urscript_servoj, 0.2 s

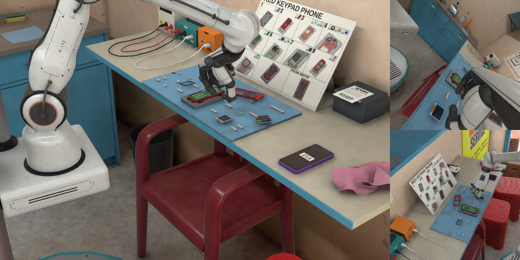R joints 18 18 98 9 90 -160, 574 -36 68, 18 -2 -98, -15 99 -4, 20, tips 24 38 155, 24 96 157, 9 62 105, -14 57 94, -30 56 84. Torso joints 449. Base. Camera -131 -1332 791, 37 79 -49, 90 -44 -2
servoj([0.3058, 0.3191, 1.7144, 0.1650, 1.5723, -2.7872])
rq_move(218)
set_thumb([0.024, 0.038, 0.155])
set_index([0.024, 0.096, 0.157])
set_middle([0.009, 0.062, 0.105])
set_ring([-0.014, 0.057, 0.094])
set_little([-0.030, 0.056, 0.084])
set_torso([0.449])
set_base([0.000, 0.000, 0.0000])

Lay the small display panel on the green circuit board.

servoj([0.3237, 0.4514, 1.5563, 0.0058, 1.7583, -2.7586])
set_index([0.024, 0.096, 0.156])
set_base([0.000, 0.000, -0.0002])
